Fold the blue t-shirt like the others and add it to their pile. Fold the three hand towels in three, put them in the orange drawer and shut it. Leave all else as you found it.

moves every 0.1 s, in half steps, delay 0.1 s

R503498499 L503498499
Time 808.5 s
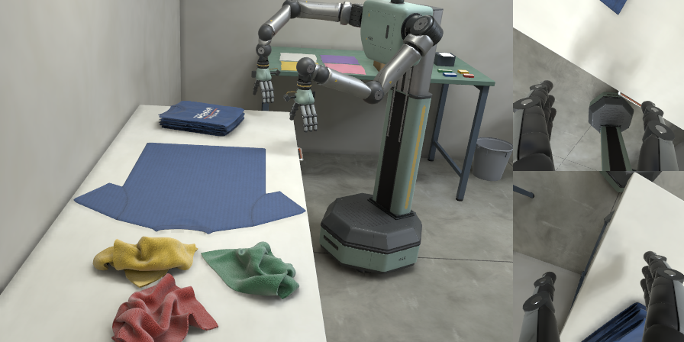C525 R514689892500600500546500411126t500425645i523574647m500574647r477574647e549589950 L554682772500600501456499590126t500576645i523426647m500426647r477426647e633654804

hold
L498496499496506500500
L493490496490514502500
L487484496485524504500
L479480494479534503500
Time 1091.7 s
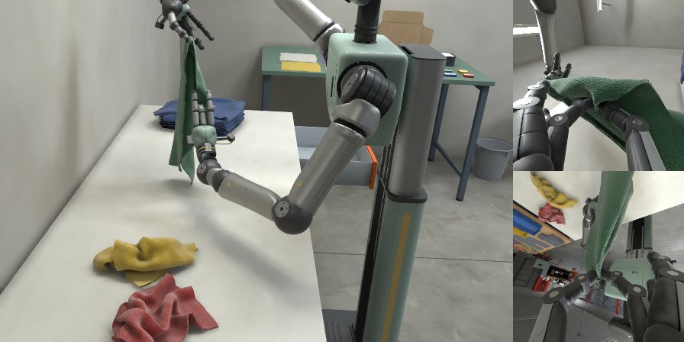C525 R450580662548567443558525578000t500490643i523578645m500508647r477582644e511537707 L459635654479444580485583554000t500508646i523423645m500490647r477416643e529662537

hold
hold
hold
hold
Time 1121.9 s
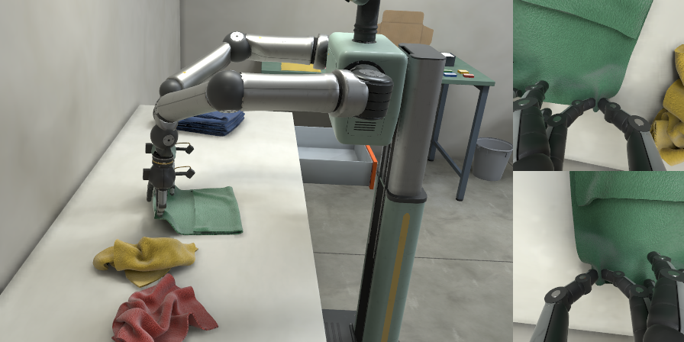C525 R432691642491600499527501404001t500491644i523578645m500510646r477578645e489586690 L438691594491600499526502404001t500507645i523422645m500489646r477420645e488585542

R540460505498500508500 L540462507498500508500r500501500
R542464507498500508500 L542464507498500508500
R544468507498500510500 L546466507498500510500
R546472509498500510500 L546470509498500510500r500501500
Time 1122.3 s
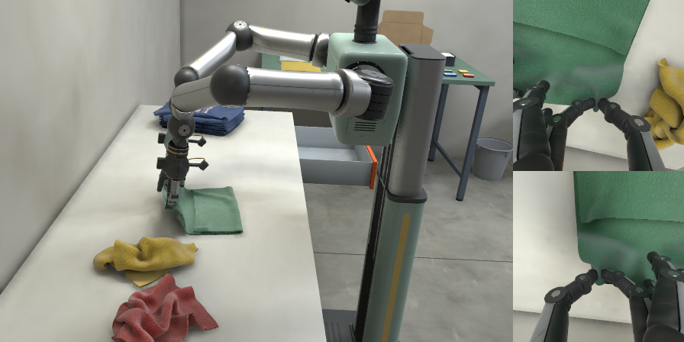C525 R440683644484599497527502404001t500491644i523577645m500510646r477578645e491580702 L447683595484599498526502404001t500507645i523422645m500489646r477421645e490580537

R548476509500500508500 L546476509498500508500
R546482509500500508500 L546482509498500508500e504484496
R546492507498500508500 L548490507498500508500
R546500507498500508500 L548498507498500508500
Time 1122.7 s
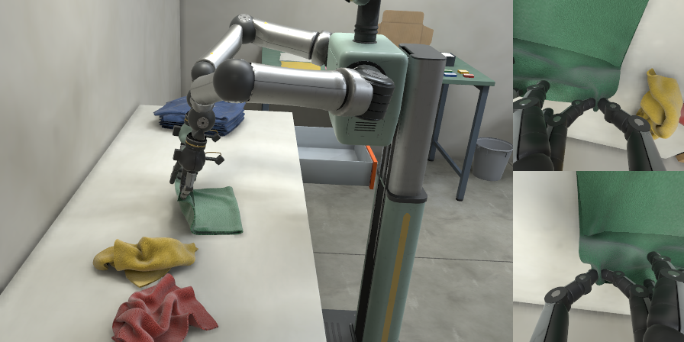C525 R448679645478597497527503404001t500491644i523577645m500510646r477578645e493577708 L455679596478598497526503404001t500507645i523422645m500489646r477422645e491577535

R548504509498500506500 L548504509498500508500
R550510509500500506500 L550510509498500506500
R550514507500500506500 L550514509498500506500
R552518507500500506500 L550518509498500506500
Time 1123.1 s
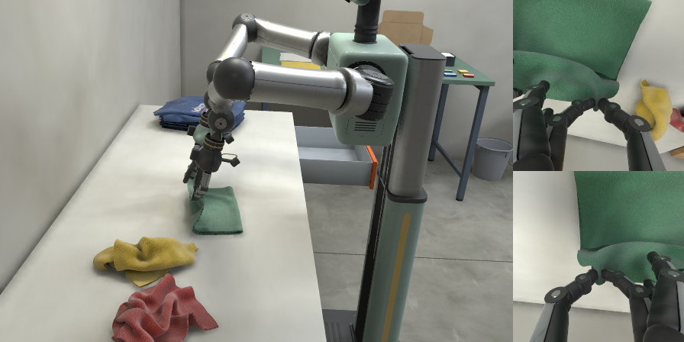C525 R458680647472596496527503404001t500491644i523577645m500510646r477578645e495578713 L465680598472596496526503404001t500507645i523422645m500489646r477422645e491577535

R550520509498500508500 L550520509498500508500e491508522
R548520509498500506500 L548520509498500506500e491506526
R544520507500500504500 L546520509498500506500e489500536
R540524505 L542524507e489496540
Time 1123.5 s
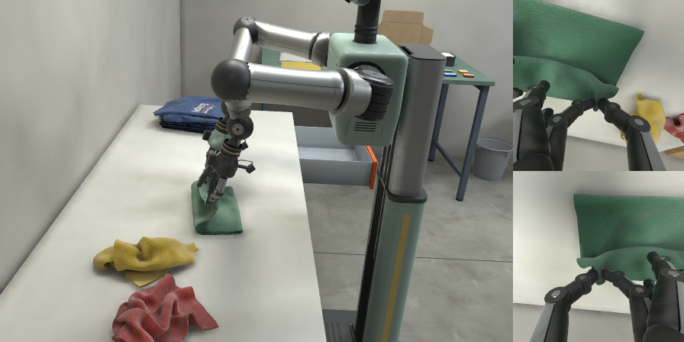C525 R470685648467594495526504404001t500491644i523577645m500510646r477578645e496582716 L477685600467594495526504403001t500507645i523422645m500489646r477422645e489579543

R538528505500500502500 L538526505e491504532
R532528505 L532528503e494516518
R526524505 L526526503
R524522503 L524522503
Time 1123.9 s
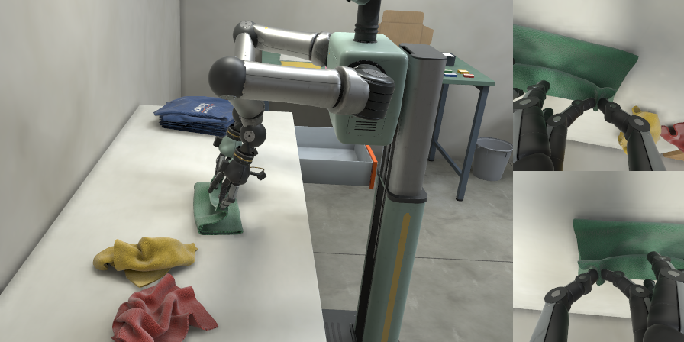C525 R476690649466594495526504404001t500491644i523577645m500510646r477578645e495585716 L483690601466594494526504404001t500507645i523422645m500489646r477422645e487580548

R520518502 L520518504
R516516502 L516516502
R510510502 L510510502
R506504500 L506504500
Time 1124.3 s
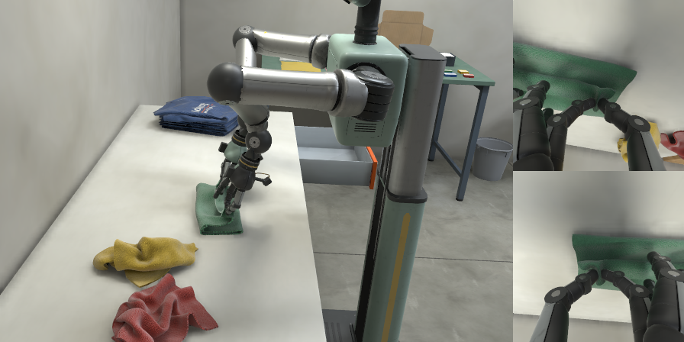C525 R481695650466594495526504404001t500491644i523577645m500510646r477578645e495589716 L488695601466594494526504404001t500507645i523422645m500489646r477422645e486585551

hold
hold
hold
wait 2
R498498498
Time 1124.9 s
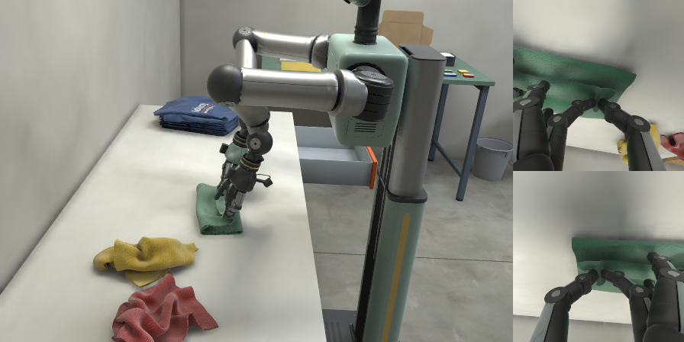C525 R481695650466594495526504404001t500491644i523577645m500510646r477578645e495589716 L488695601466594494526504404001t500507645i523422645m500489646r477422645e486585551

R496498496
hold
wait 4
R502500500t500521488i500503499m500468480r500502499 L502500500t500478487i500498499m500534479r500498499
R502502502t500505496i500512494m500486492r500511495e498496498 L504502500t500495495i500488494m500516491r500489494
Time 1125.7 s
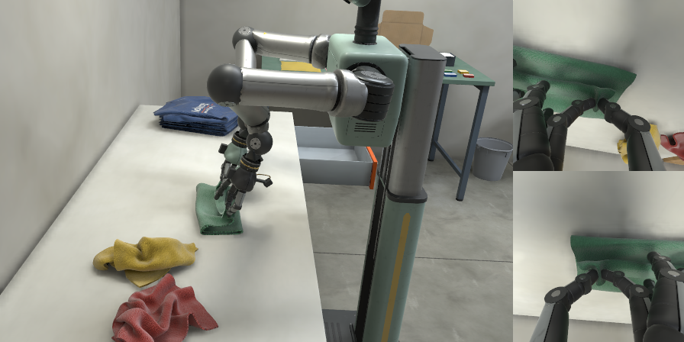C525 R480695650466594495526504404001t500491644i523577645m500510646r477578645e495589716 L488695601466594494526504404001t500507645i523422645m500489646r477422645e486585551

R502504502500502500500t500485500i500516491m500510500r500519490 L504506498500502500500t500516499i500486492m500491499r500483490
R500506502t500479501i500518489m500519501r500518489 L504508498t500523500i500483489m500482500r500481488
R502506502t500477501i500516489m500522501r500515488 L504506496t500525501i500487491m500479501r500484489
R502504504500502500500t500485501m500515501 L504504496t500516501i500489492m500485502r500490492
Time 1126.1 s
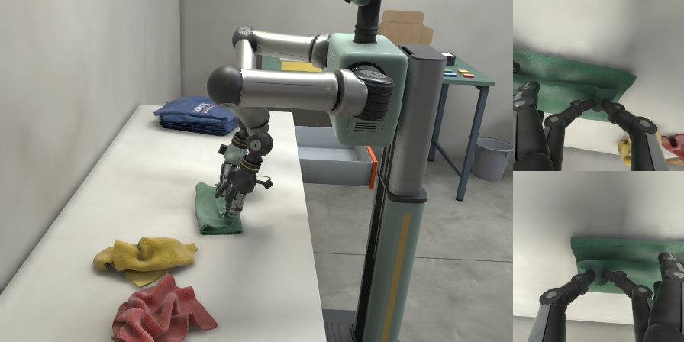C525 R480696650466594495526504403015t500483644i523592637m500516645r477593637e495589716 L488697601466594495525503403015t500517644i523409638m500484645r477408637e486586551

R502500506t500493500m500506500r500506495 L506504494t500507501i500492494m500494501
R502498506i500502498r500503498 L506502494t500501500m500499500
R502498504m500499500 L506500494500502500500m500501500
R502500504498502500500t500501500 L506498494
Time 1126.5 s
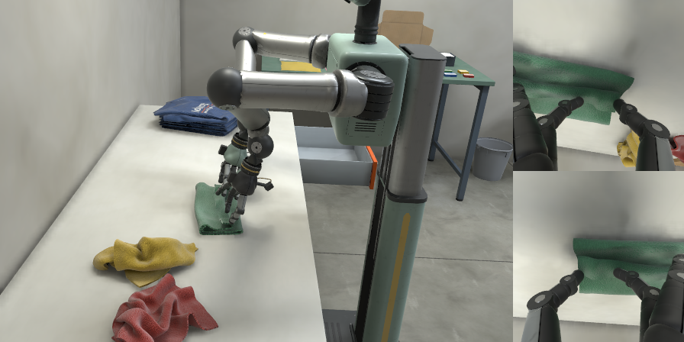C525 R480697651466594495525504403044t500469645i523602630m500530646r477603629e495590717 L489698600466594495525504403044t500531645i523397629m500470647r477398629e487587550

R504498506 L506498494
R504498508 L506498492
R504498508 L506498492500502500500
R504498508 L504498492
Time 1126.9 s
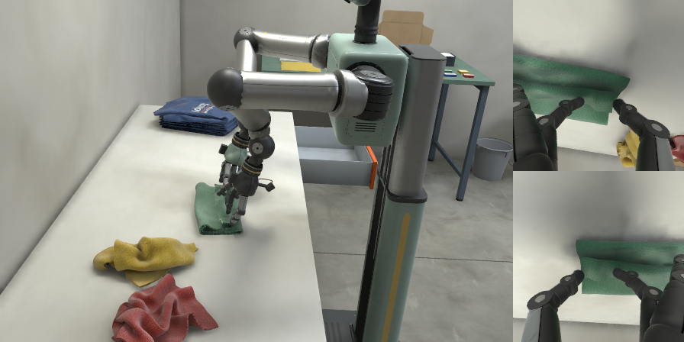C525 R480697653466594495524503403042t500469645i523603629m500529646r477602629e496590719 L490697598466594495524503403042t500531645i523397629m500471647r477398629e487587548

R502498506500502500500 L504498494
R502498504 L506498496
R506494502 L506494498498500498500
R508490502500502496500 L508488500500502496500
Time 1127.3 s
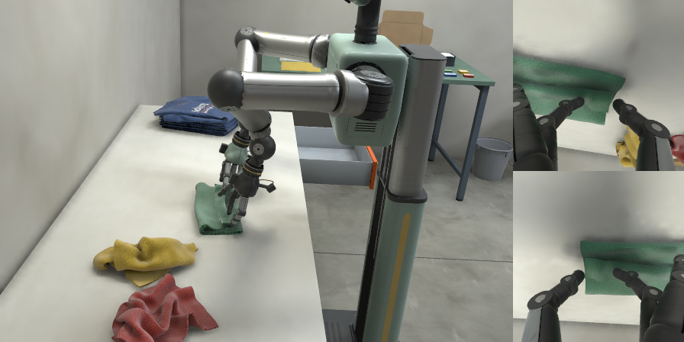C525 R481697654466594495523503403042t500470645i523603629m500529646r477602629e497590720 L490697597466594495523504403042t500531645i523397629m500471647r477398629e487587547

R512482502500502492500 L512480502500504492500
R516478504502504490500 L514476500500504490500
R518476504502504488500 L516476500502502488500
R520476504502504488500 L520476502502502488500
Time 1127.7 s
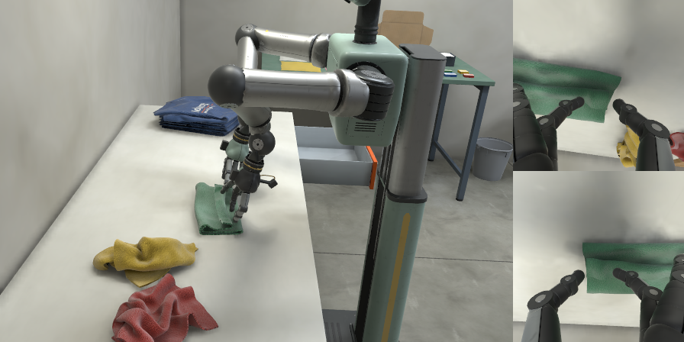C525 R483694655471596496522502402042t500470645i523603629m500529646r477602629e497587721 L492694597471596495521502402042t500531645i523397629m500471647r477398629e488584545

R520476504502504488500 L520476504500504488500
R522478503500506488500 L520478506500506488500e504478494
R522480503500506490500 L522480505502506490500
R522480501502504490500 L522480505502504490500
